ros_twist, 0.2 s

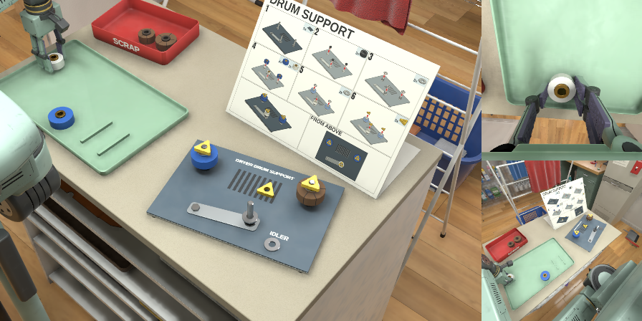R 564 372 31, 0 0 -100, -100 -8 0, 44. Base. Camera -75 -801 980, 52 44 -73, 65 -76 0

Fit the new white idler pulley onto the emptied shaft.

twist: {linear: {x: -0.014, y: -0.059, z: 0.096}, angular: {x: 0.00, y: 0.00, z: 0.04}}
gripper: {position: 0.035}
cmd_vel: {linear: {x: 0.000, y: 0.000}, angular: {z: 0.00}}
